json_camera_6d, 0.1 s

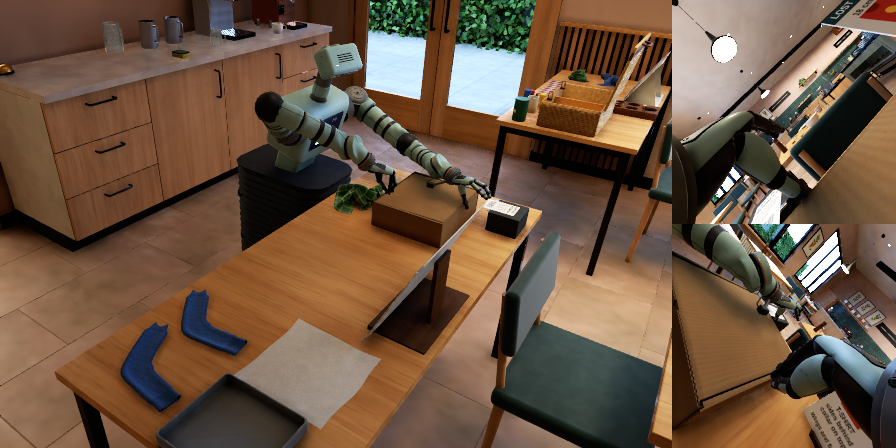R 175 -113 1813, 18 86 48, 98 -13 -15, 0, tips 12 35 104, 18 42 105, 3 42 105. L 481 -76 1844, 43 90 -9, -49 31 81, 81, tips 13 10 103, 17 -88 105, 3 -90 105. Base. Camera 968, 2 -87 -50
{"right": {"position": [0.175, -0.113, 1.813], "rotation": [0.066, -0.500, 0.863, 0.981, -0.128, -0.149], "gripper": 0.000, "thumb": [0.012, 0.035, 0.104], "index": [0.018, 0.042, 0.105], "middle": [0.003, 0.042, 0.105]}, "left": {"position": [0.481, -0.076, 1.844], "rotation": [-0.757, 0.311, -0.575, -0.489, 0.314, 0.814], "gripper": 0.081, "thumb": [0.013, 0.010, 0.103], "index": [0.017, -0.088, 0.105], "middle": [0.003, -0.090, 0.105]}, "base": [0.000, 0.000, 0.000]}

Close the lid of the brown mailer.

{"right": {"position": [0.175, -0.113, 1.813], "rotation": [0.066, -0.500, 0.863, 0.981, -0.127, -0.149], "gripper": 0.000, "thumb": [0.012, 0.038, 0.103], "index": [0.017, 0.040, 0.104], "middle": [0.003, 0.042, 0.105]}, "left": {"position": [0.477, -0.078, 1.847], "rotation": [-0.757, 0.311, -0.575, -0.489, 0.315, 0.814], "gripper": 0.081, "thumb": [0.014, 0.013, 0.102], "index": [0.017, -0.088, 0.104], "middle": [0.003, -0.090, 0.105]}, "base": [0.000, 0.000, 0.000]}
